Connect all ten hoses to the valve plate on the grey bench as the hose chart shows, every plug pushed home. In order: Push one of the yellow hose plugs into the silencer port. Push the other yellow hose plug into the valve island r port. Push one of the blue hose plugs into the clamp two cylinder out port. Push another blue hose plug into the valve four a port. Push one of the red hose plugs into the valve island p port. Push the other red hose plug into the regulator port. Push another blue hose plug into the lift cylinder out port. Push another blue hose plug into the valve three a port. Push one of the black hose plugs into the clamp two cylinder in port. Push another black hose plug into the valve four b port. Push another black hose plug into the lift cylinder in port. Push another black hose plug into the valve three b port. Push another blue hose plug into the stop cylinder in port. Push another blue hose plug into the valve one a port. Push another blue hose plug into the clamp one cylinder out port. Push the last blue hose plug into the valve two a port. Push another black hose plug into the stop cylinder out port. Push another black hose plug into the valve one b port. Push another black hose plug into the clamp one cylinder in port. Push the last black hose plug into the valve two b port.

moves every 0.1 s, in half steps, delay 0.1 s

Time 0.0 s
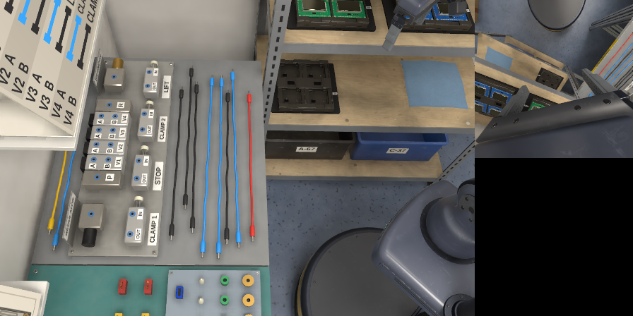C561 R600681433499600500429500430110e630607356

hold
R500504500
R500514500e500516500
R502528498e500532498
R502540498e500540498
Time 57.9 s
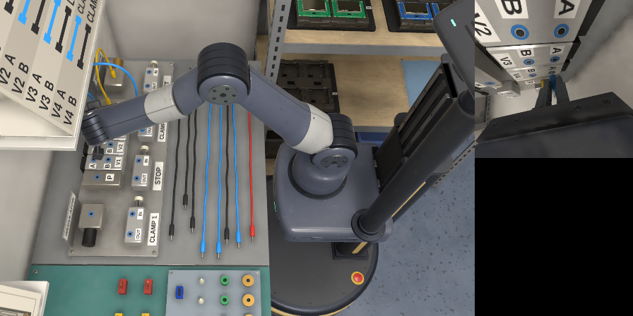C561 R414752421475571566406499465012e499664386

R502514500
R502524500
R502530500
R502534500
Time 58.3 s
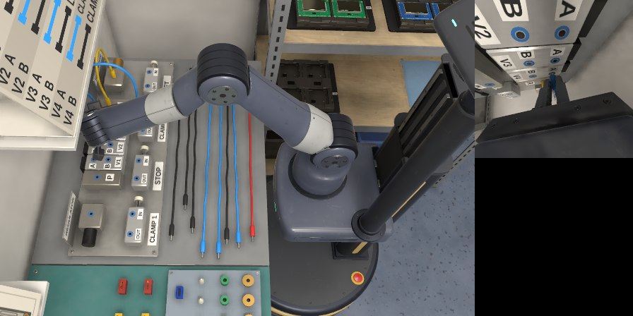C561 R414753421474570566406499465012e499664385

R502526500
hold
R502516500
R502504500
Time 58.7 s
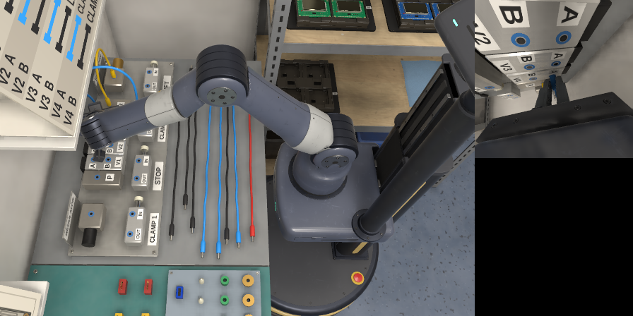C561 R414754421474570567406499465012e498665385

R502498500
R502494500
hold
hold
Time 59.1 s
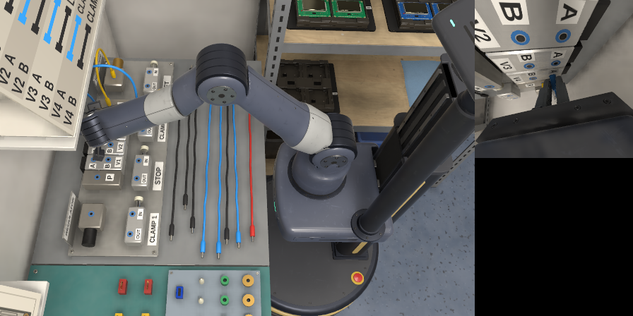C561 R414754421475571565406499465012e499665386

hold
R502494500500500500512
R502496500
hold
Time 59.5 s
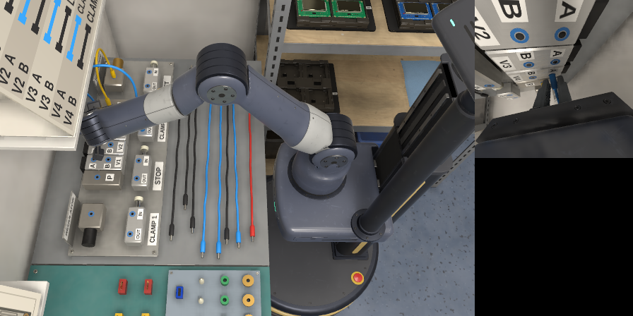C561 R414753421475572565406499465021e499664386

hold
hold
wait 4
R508486485494500499500
R515474464488502496500
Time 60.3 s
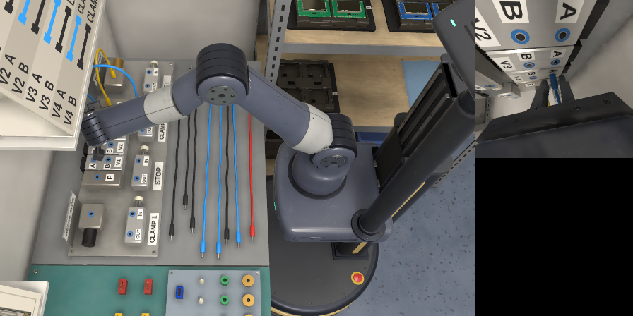C561 R414754421475572565406499465024e499664386

R522466436483504494500
R527466413479504493500
R534472397479502493500
R538482396481502491500
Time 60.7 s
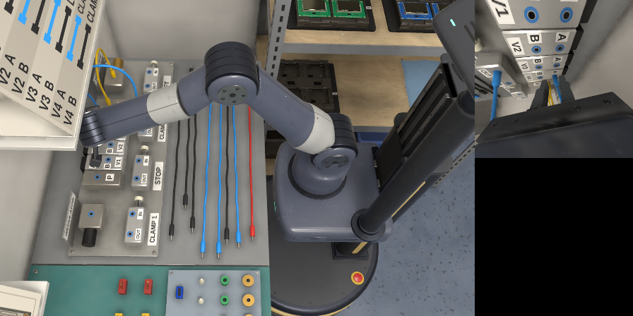C561 R418747408479580556406499467024e504659382

R544490397481504491500
R553494400479504493500
R572494415475504493500
R588492431471504490500
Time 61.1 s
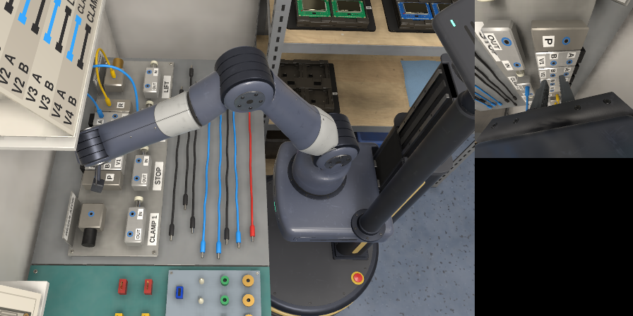C561 R427745385485588544405499469024e510655376

R598486444467506490500
R604484457465506489500
R609482466463508489500
R611480472461508489500
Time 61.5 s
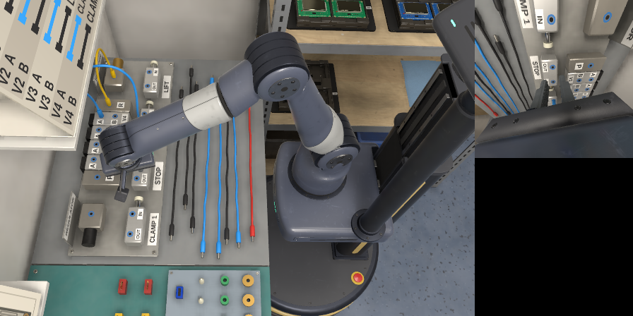C561 R448742371492597523404499472024e525646377

R610478474457510488500
R611476470453512488500
R604476463451512488500
R593478456449512489500
